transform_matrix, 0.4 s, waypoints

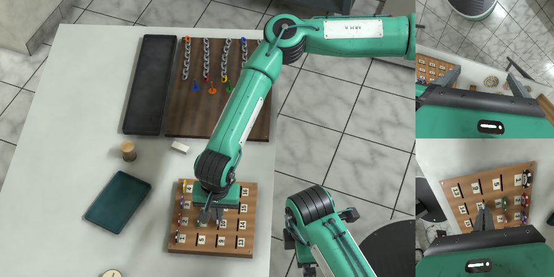R 668 0 61, 0 0 -100, 99 -17 0, 2. L 495 217 219, 0 0 -100, 0 100 0, 110. Camera 665 837 1476, 1 -61 -79, -100 6 -6
right matrix: 0.168 0.986 0.002 0.668 0.986 -0.168 0.000 0.000 0.000 0.002 -1.000 0.061; gripper: 0.002
left matrix: -1.000 -0.001 -0.002 0.495 -0.001 1.000 -0.001 0.217 0.002 -0.001 -1.000 0.219; gripper: 0.110

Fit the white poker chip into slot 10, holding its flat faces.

right matrix: 0.168 0.986 0.000 0.668 0.986 -0.168 -0.003 0.000 -0.003 0.001 -1.000 0.059; gripper: 0.000
left matrix: -1.000 0.000 -0.001 0.494 0.000 1.000 0.000 0.217 0.001 0.000 -1.000 0.219
